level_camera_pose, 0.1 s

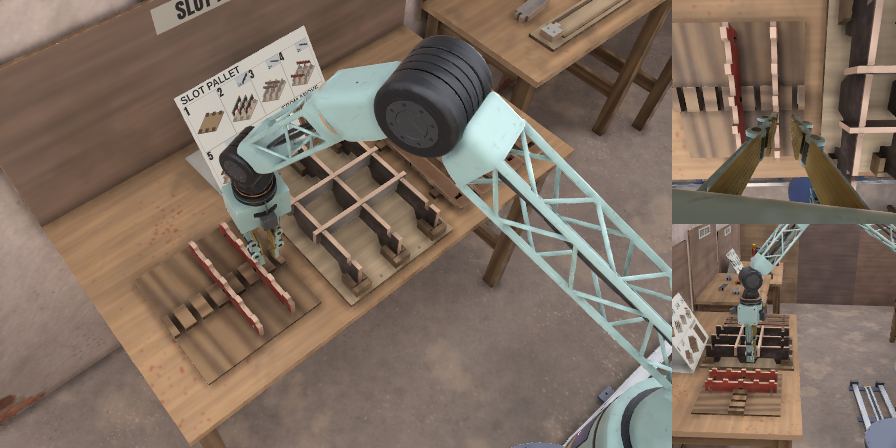R -156 1245 776, 1 100 0, 86 -1 51, 24. Base. Camera 2171, 0 83 56, 100 -1 0
R461811444501600500586499551024 B500500500

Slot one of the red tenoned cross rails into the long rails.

R458816442500600500579500561024
